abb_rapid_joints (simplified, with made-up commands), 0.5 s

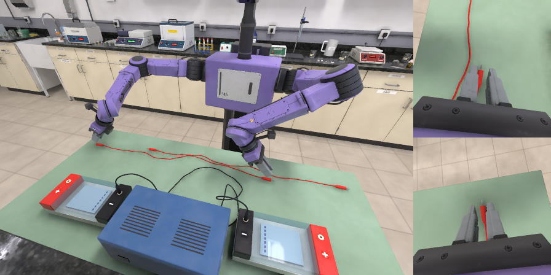R joints 104 75 63 94 -91 -103 -42, 503 -568 54, 8 -58 -81, -99 -13 0, 19. L joints 115 25 51 113 -44 -120 30, 418 216 54, -2 65 -76, 100 3 0, 19. Torso joints 674. Base. Camera 974 178 583, -75 -29 -59, -37 93 1
T_ROB_R: MoveAbsJ [103.6,75.3,63.4,94.5,-90.8,-102.6,-41.7], v10, fine, tool0;
T_ROB_R: g_MoveTo 18.7;
T_ROB_L: MoveAbsJ [115.1,25.3,51.1,112.7,-44.4,-119.8,30.3], v10, fine, tool0;
T_ROB_L: g_MoveTo 18.7;
Set_torso [674.4];
Set_base [0.0,0.0,0.0];

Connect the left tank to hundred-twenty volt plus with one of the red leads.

T_ROB_R: MoveAbsJ [100.7,73.7,61.0,92.8,-94.1,-96.8,-41.2], v80, fine, tool0;
T_ROB_L: MoveAbsJ [110.2,24.0,49.9,110.8,-49.6,-116.6,30.3], v80, fine, tool0;
Set_base [-0.1,0.0,0.0];
